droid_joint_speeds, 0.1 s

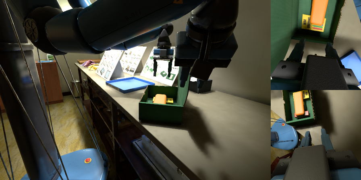R joints 22 28 80 40 -111 -87, 586 -278 189, 12 60 -79, 98 -20 0, 30. L joints -12 27 80 15 -106 -86, 569 57 135, -5 -24 -97, -98 21 0, 59. Torso joints 738. Base. Camera 457 -604 272, -3 95 -32, 100 3 0

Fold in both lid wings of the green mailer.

[-0.05, -0.01, 0.01, -0.01, 0.03, 0.03, 0.68, 0.62, 0.19, -0.27, 0.51, -0.11, -0.46, 0.37, 0.000, 0.000, 0.000, 0.00]
